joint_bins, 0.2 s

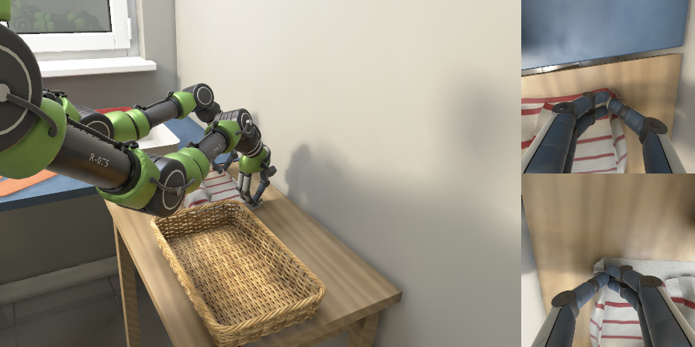R joints -28 45 51 -21 -61 -147, 718 79 817, 1 0 -100, -100 1 -1, 0, tips 0 -7 146, 12 6 147, -12 5 147. L joints 9 42 56 23 -65 143, 765 291 817, 1 0 -100, 91 -42 1, 0, tips 0 9 146, 12 -7 146, -12 -6 146. Torso joints 537. Base. Camera 42 -697 1389, 60 67 -43, 76 -65 5

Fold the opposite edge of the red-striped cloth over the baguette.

128 127 129 128 128 128 0 128 129 128 128 126 128 128 126 128 128 128 128 128 128 128 0 128 126 128 128 130 128 128 130 128 128 128 128 128
